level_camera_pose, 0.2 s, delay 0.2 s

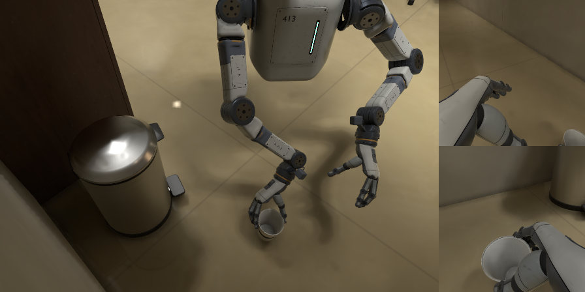R 152 966 472, 11 75 -65, -99 0 -17, 75, tips 15 2 126, 21 94 126, 4 91 125, -12 90 122, -27 92 108. L 356 806 499, -58 74 -33, -48 1 88, 96, tips 15 12 123, 21 -106 124, 4 -106 125, -13 -107 122, -28 -104 102. Camera 1066, -1 77 63, 100 2 0
R538742368511575435401500483075t500500500i500500500m500500500r500500500l500500500 L589702375442574467452501588096t500500500i500500500m500500500r500500500l500500500

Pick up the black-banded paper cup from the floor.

R538742369511575435401500483075t500499500i500501500m500500501
